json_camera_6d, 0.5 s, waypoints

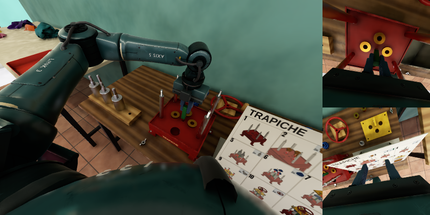R 424 59 202, 16 52 84, 77 47 -43, 50. L 98 5 472, -1 68 73, 82 42 -38, 16. Base. Head 19 47. Camera 533, 0 -68 -74
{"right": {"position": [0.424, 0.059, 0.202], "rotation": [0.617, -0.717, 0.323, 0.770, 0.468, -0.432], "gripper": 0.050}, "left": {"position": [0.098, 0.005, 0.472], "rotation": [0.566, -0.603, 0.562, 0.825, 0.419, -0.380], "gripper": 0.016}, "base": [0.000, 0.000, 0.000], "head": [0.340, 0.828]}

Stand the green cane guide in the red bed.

{"right": {"position": [0.424, 0.059, 0.202], "rotation": [0.617, -0.717, 0.323, 0.770, 0.468, -0.432], "gripper": 0.050}, "left": {"position": [0.098, 0.011, 0.479], "rotation": [0.565, -0.604, 0.561, 0.825, 0.418, -0.381], "gripper": 0.000}, "base": [0.000, 0.000, 0.000], "head": [0.340, 0.828]}
